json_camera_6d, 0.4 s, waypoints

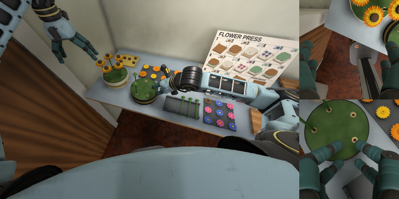R 46 -66 545, -44 2 90, 76 -51 39, 18, tips 19 -17 131, 19 17 132, -19 17 131, -19 -17 131. L -299 -183 421, 0 51 86, 99 -12 7, 112, tips 19 66 131, 19 -66 131, -19 -66 131, -19 66 131. Base. Camera 550, 0 -51 -86
{"right": {"position": [0.046, -0.066, 0.545], "rotation": [-0.471, -0.857, -0.208, 0.764, -0.514, 0.390], "gripper": 0.018, "thumb": [0.019, -0.017, 0.131], "index": [0.019, 0.017, 0.132], "middle": [-0.019, 0.017, 0.131], "ring": [-0.019, -0.017, 0.131]}, "left": {"position": [-0.299, -0.183, 0.421], "rotation": [-0.145, -0.852, 0.502, 0.989, -0.124, 0.074], "gripper": 0.112, "thumb": [0.019, 0.066, 0.131], "index": [0.019, -0.066, 0.131], "middle": [-0.019, -0.066, 0.131], "ring": [-0.019, 0.066, 0.131]}, "base": [0.000, 0.000, 0.000]}

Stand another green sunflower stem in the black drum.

{"right": {"position": [0.112, -0.046, 0.542], "rotation": [-0.214, -0.962, 0.169, 0.970, -0.190, 0.150], "gripper": 0.018, "thumb": [0.019, -0.017, 0.131], "index": [0.019, 0.017, 0.132], "middle": [-0.019, 0.017, 0.131], "ring": [-0.019, -0.017, 0.131]}, "left": {"position": [-0.299, -0.183, 0.421], "rotation": [-0.145, -0.852, 0.503, 0.989, -0.124, 0.074], "gripper": 0.112, "thumb": [0.019, 0.066, 0.131], "index": [0.019, -0.066, 0.131], "middle": [-0.019, -0.066, 0.131], "ring": [-0.019, 0.066, 0.131]}, "base": [0.000, 0.000, 0.000]}
